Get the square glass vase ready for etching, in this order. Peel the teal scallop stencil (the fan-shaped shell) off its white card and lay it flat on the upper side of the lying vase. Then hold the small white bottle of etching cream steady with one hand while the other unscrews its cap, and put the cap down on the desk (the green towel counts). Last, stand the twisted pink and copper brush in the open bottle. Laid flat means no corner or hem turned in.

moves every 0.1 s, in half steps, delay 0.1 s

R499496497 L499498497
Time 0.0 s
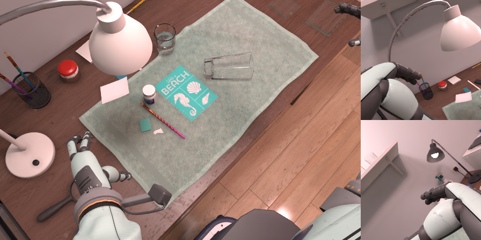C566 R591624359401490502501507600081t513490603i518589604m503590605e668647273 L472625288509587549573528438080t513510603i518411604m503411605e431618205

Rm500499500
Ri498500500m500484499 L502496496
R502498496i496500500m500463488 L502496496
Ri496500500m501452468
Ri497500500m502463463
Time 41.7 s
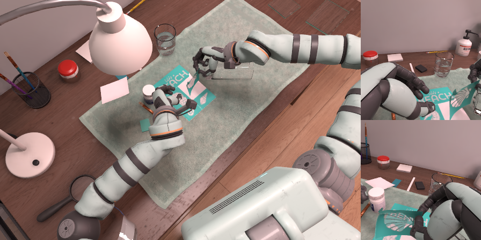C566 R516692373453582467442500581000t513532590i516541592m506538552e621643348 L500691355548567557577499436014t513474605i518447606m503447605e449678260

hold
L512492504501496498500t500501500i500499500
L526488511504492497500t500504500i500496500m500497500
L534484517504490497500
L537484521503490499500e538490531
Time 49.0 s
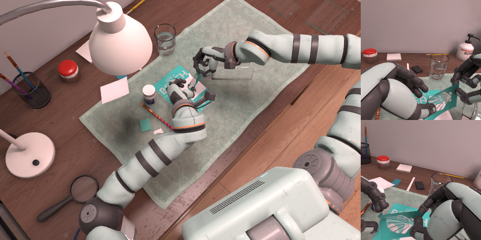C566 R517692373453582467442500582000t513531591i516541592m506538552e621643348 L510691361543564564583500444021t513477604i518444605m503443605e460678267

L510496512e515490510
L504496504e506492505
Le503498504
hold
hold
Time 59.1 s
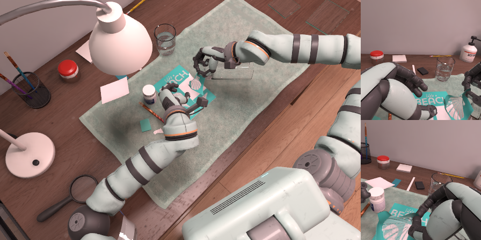C566 R517692373453582467442500582000t515530592i516540591m506538552e621643348 L504688355543564564583500444026t513480605i518441605m503442605e454679263

Lt500526500i496474499m501520468
Lt500524498i496478497m502513467
Lm501505479
Lm500502490
Lm500501495
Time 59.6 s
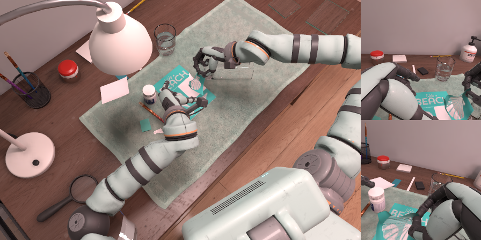C566 R517692373453582467442500582000t515530592i516540591m506538552e621643348 L504688354543564564583500444058t512509604i513411604m505463567e454679263

Lm500500496
hold
Li500505501
L502496501t500494501i499511502e500492504
L504498504499504502500t500489501i499516501
L507498508497506501500t500487501i500514501
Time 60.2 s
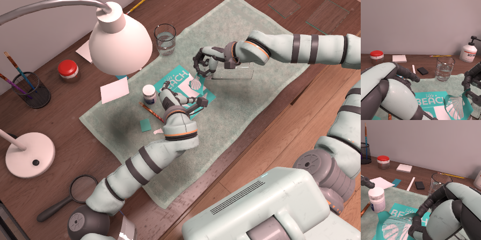C566 R517692373453582467442500582000t515530592i516540591m506538552e621643348 L505688355543564564583500444056t512509604i513416605m505464563e454678263

L510498512497508501500t500488500i500511500
L510500512499508502500t500489500i500511500
L512500513499506502500t500488500i500510500
L511500514497506501500t500489500i500512500
L512500513t500491500
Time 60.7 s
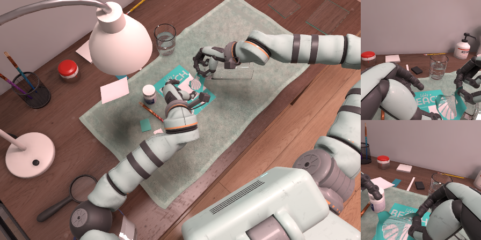C566 R517692373453582467442500582000t515530592i516540591m506538552e621643348 L507688359546566559579500439028t513491605i512435606m505464563e456676265

L511500510t500491500i500507500
L511500510t500490500i500505500
L509498509t501497499i501507498m500500499
L506498505t500499500i500502500m500499500
L504498502t500500499i500501500
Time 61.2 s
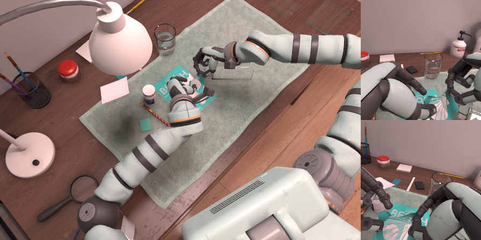C566 R517692373453582467442500582000t515530592i516540591m506538552e621643348 L510689363547567558578500438009t513477605i513447605m505464562e459676268

Lt500495499i500503499m500500499
L502496496t500497500i500499500m500501500
Lt500498500i500502499
Lt500502501i500497501m500500501
Lt500500501
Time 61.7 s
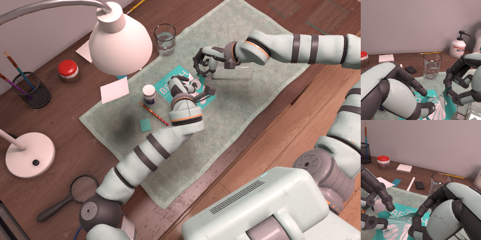C566 R517692373453582467442500582000t515530592i516540591m506538552e621643348 L511690363547567558578500438008t513476605i513447605m505463563e460676268

hold
Lt500499500
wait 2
Lt500495500i500504500
Lt500496499i500504499m500500499
Lt500499500i500502500
Lt500499500i500501500
Lt500496499i501504499
Lt500497500i500502500
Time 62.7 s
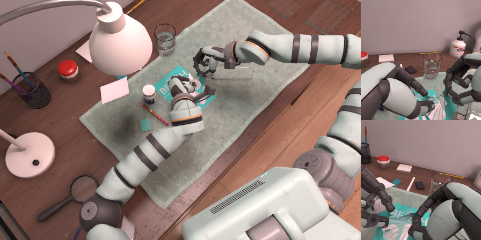C566 R517692373453582467442500582000t515530592i516540591m506538552e621643348 L511690363547567558578500438003t513472604i513450605m505463562e460676268

Lt500498499i500503499
Lt499502501i499498501
Lt500499500i500501500
Lt500495499i501505499m500500499
L498498495t500499500i500501500m500500501
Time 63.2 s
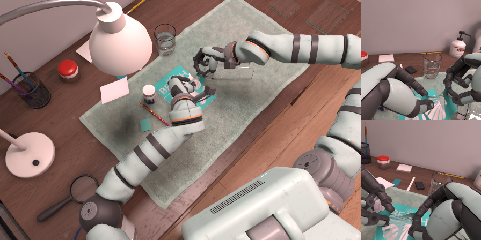C566 R517692373453582467442500582000t515530592i516540591m506538552e621643348 L511690363547567558578500438000t513470604i513452605m505463562e460676268

L496498494i500499500m500500501
L496496494m500500501
L498496495
L498496495
L497498492
